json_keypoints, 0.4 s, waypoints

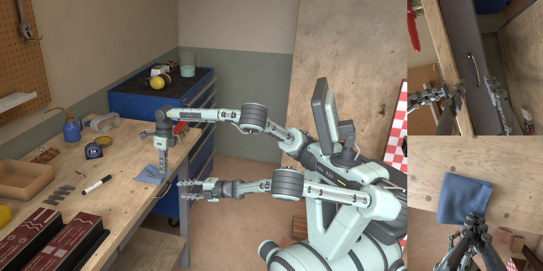R 572 -432 174, 6 -6 -100, -70 -71 0, 0. L 504 -385 83, 57 -77 -30, -19 23 -95, 45. Camera 979 731 926, -40 -80 -44, -89 45 0
{"right": {"points": [565.3, -425.4, 293.6, 579.0, -424.9, 173.9, 565.0, -439.2, 173.9]}, "left": {"points": [436.5, -293.1, 119.1, 498.2, -377.8, 52.4, 510.5, -392.8, 114.1]}}

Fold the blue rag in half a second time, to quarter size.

{"right": {"points": [566.4, -426.4, 281.8, 579.2, -424.8, 162.1, 564.9, -439.4, 162.1]}, "left": {"points": [464.0, -320.1, 103.0, 517.3, -407.9, 32.9, 532.9, -423.2, 93.9]}}
